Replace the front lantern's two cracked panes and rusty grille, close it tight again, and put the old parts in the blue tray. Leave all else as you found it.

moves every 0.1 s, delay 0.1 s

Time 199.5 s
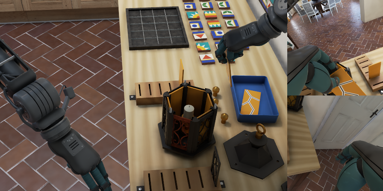C543 R470685379500600500578500437096t515488623i521606624m504606625r487607622e387603447 L563663465494596529598500522000t516450620i524436625m506436625r490457556e603570526

L512504508502482501500
L512504509503481501500
L512504508502481501500
L512504509502481502500
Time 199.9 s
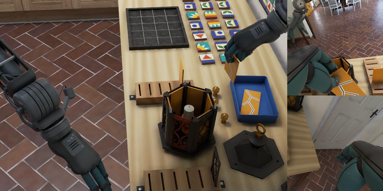C543 R470685379500600500578500437096t515488623i521606624m504606625r487607622e387603447 L567664468485594529589500546000t516450620i524436625m506436625r490457556e601567532

L512504509502481502500
L512504509502481502500
L512504509502481502500
L512504509502481502500
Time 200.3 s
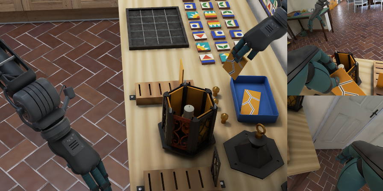C543 R470685379500600500578500437096t515488623i521606624m504606625r487607622e387603447 L572666472474593527572500569000t516450620i524436625m506436625r490457556e599564539

L512504509501481502500
L512504509501481502500
L512504510501481502500
L512504510501481502500
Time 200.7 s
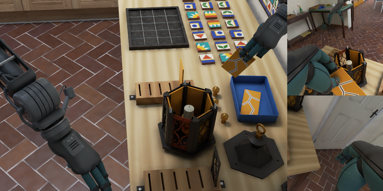C543 R470685379500600500578500437096t515488623i521606624m504606625r487607622e387603447 L577668476464591519546500589000t516450620i524436625m506436625r490457556e597560546

L511504510501481502500
L511504510501481503500
L511505510501481503500
L512505510500481503500
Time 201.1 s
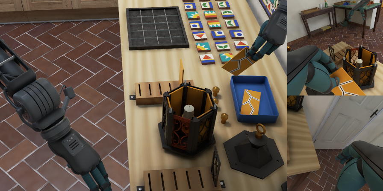C543 R470685379500600500578500437096t515488623i521606624m504606625r487607622e387603447 L582670480456589509519500598000t516450620i524436625m506436625r490457556e595557550

L511505509500482502500t502489495i500506499
L508503507500487501500
L504502503500493501500
L502502502500496501500
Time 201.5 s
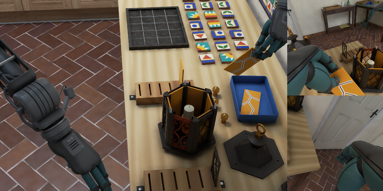C543 R470685379500600500578500437096t515488623i521606624m504606625r487607622e387603447 L585671483453588500499500600000t517449620i524436626m506435625r490457556e594555552

L501502502500496501500
L502501502500496501500
L503501502500496501500
L502501502500495501500
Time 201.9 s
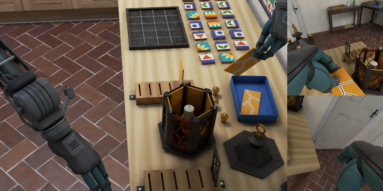C543 R470685379500600500578500437096t515488623i521606624m504606625r487607622e387603447 L586672483452588497494500600000t517449620i524436626m506435625r490457556e594555552

L502501502500495500500
L502501503500495500500
L502501503499495501500
L503502504499495501500e490507510
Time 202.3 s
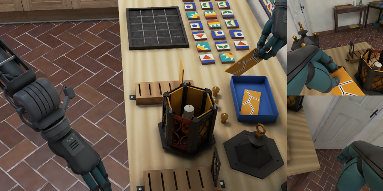C543 R470685379500600500578500437096t515488623i521606624m504606625r487607622e387603447 L587672484452587493486500599000t517449620i524435626m506435625r490457556e591556555

L503502504500494501500e490506510
L504502504500494501500e492504508
L504502503500494500500e494503506
L504502502500494500500e494503506
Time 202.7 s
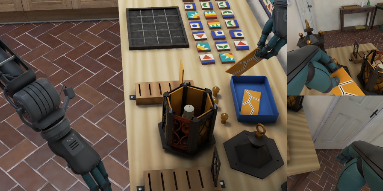C543 R470685379500600500578500437096t515488623i521606624m504606625r487607622e387603447 L588673485451587490479500598000t517449620i524436626m506435625r490457556e588558558

L503503504500493501500e491505508
L506504506499488502500e484509513
L509507509499483502500e477512518
L509509511499481502500e472517519
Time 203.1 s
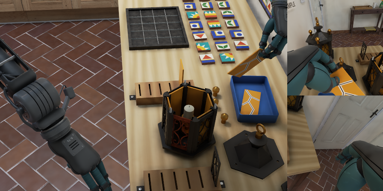C543 R470685379500600500578500437096t515488623i521606624m504606625r487607622e387603447 L590674487452586482465500594000t517449620i524435626m506435625r490457556e584560562

L509509510499481502500e468518519
L508509509499480502500e466520517
L508509508498480502500e465521514
L507510508498481502500e463523511
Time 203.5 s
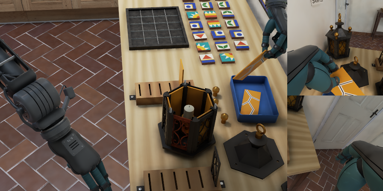C543 R470685379500600500578500437096t515488623i521606624m504606625r487607622e387603447 L594678491457584467439500579000t517449620i524435626m506435625r490457556e571568569

L506511507498481502500e462524508
L505512506498481502500e462524505
L505512506498481502500e462524502
L504513506498481501500i498507498e461524499
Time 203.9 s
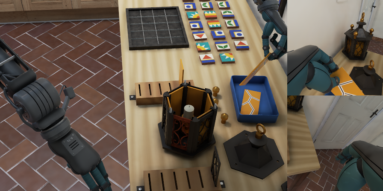C543 R470685379500600500578500437096t515488623i521606624m504606625r487607622e387603447 L598684493467581452417500556000t517449620i524435626m506435625r490457556e551580573

L503511505498483501500e465521496
L501506502499490501500
hold
hold
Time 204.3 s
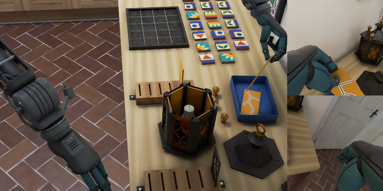C543 R470685379500600500578500437096t515488623i521606624m504606625r487607622e387603447 L599687494474580446409499542000t517449620i523435626m506435625r490457556e542586572

hold
L500506502499492500500
L501512503498484500500e468520491
L499515503497482501500e462524486
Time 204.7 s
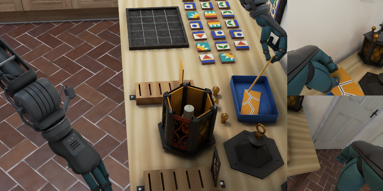C543 R470685379500600500578500437096t515488623i521606624m504606625r487607622e387603447 L599688495479580443406500535000t517449620i523435626m506435625r490457556e539587572

L500513502497483501500e465522484
L500511502498485500500e472517485
L500509501499487500500e478513487
L500506501499492500500e485509491
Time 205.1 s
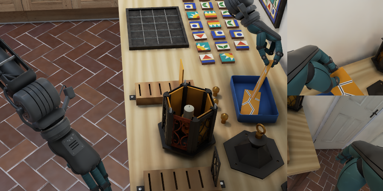C543 R470685379500600500578500437096t515488623i521606624m504606625r487607622e387603447 L600694495494577437400500509000t517449620i523435626m506435625r490457556e523597564

L500504500499495500500
hold
hold
hold
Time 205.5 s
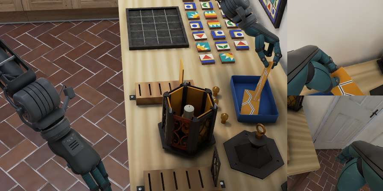C543 R470685379500600500578500437096t515488623i521606624m504606625r487607622e387603447 L600695495497577436400500505000t517449620i523435626m506435625r490457556e520599562

L499503501
L498508503500499500500t501491495i500507498m500504499
L498515504500498500500t500492496i500506498m500503499
L498520505500497500500
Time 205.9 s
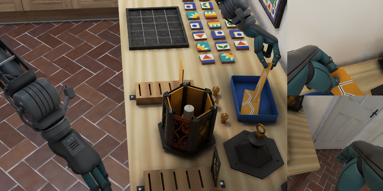C543 R470685379500600500578500437096t515488623i521606624m504606625r487607622e387603447 L600698497498577436400500503000t517449620i524436626m506435625r490457556e518602559

L498522505t500493497i499505499
L498522506
L499521506
L500520506
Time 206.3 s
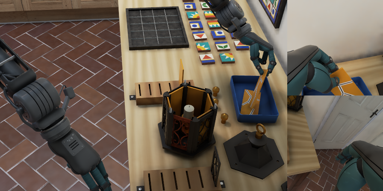C543 R470685379500600500578500437096t515488623i521606624m504606625r487607622e387603447 L599708499499576436400500501000t516449620i524435626m506435626r490457556e516608551

L500520507t501494497
L500521508
L500521508
L499520507
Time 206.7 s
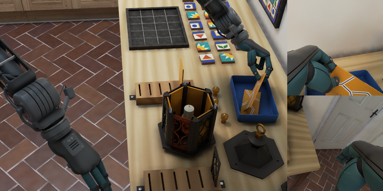C543 R470685379500600500578500437096t515488623i521606624m504606625r487607622e387603447 L599716502499576436400500501000t517449620i524435626m506435626r490457556e518612545

L500520507
L500519507
L500515505
L500510504
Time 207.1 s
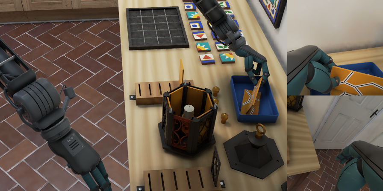C543 R470685379500600500578500437096t515488623i521606624m504606625r487607622e387603447 L599724505499576435400500501000t517449620i524436626m507434626r490457556e523617536

L500505502
hold
hold
L499501500t500495498i500503499
L498501500t500498500i500501500m500501500e501498503
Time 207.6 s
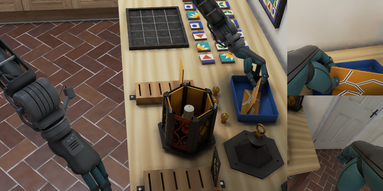C543 R470685379500600500578500437096t515488623i521606624m504606625r487607622e387603447 L599726506499577436400500501000t517449620i524436626m507434626r490457556e524618535

L496500500t500501500i500499500m500499500e499498504
L494500501t500503500i500497500m500497500e496499502
L492501500t500505500i500495500m500495500
L491500500t499526502i500487499m500488499r500503503
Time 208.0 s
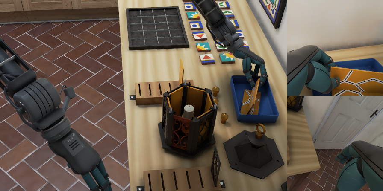C543 R470685379500600500578500437096t515488623i521606624m504606625r487607622e387603447 L598726506499577436400500501002t517451621i524434626m507432626r490457556e524617536

L490500500t499525503i500492499m500491499r500502504
L490500500t499520503i500498500m500495499r500502509
L491500500t499509501m500501499r500501508
L492499501m500504500r500501506
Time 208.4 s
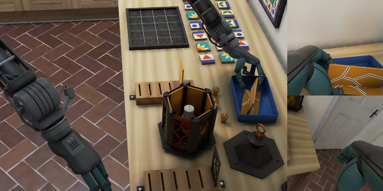C543 R470685379500600500578500437096t515488623i521606624m504606625r487607622e387603447 L594726506499577436400500501036t515475624i524425625m507422625r490459561e520617537

L495494500t500502500m500504500r500500506
L499486500
L501474501r500500501
L501465501t500501500r500500497
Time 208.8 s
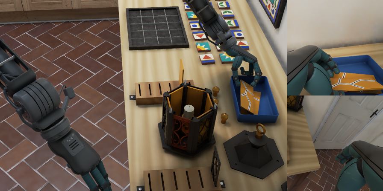C543 R470685379500600500578500437096t515488623i521606624m504606625r487607622e387603447 L592721506499577436400500501037t515479624i524427626m507426625r490460570e514613542

L501468501500504500500
L502476499500509500500
L502482498501514500500r500500499e517484527
L501485498502517500500e523485526
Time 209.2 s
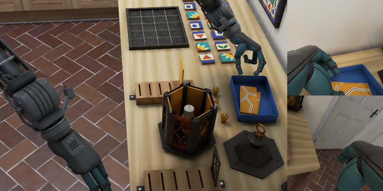C543 R470685379500600500578500437096t515488623i521606624m504606625r487607622e387603447 L592710506495577437400500508038t515480624i524427626m507426625r490460567e512607551

L500486498502519499500e524486522
L500487497502520499500
L499487496502520499500
L498487495502519499500
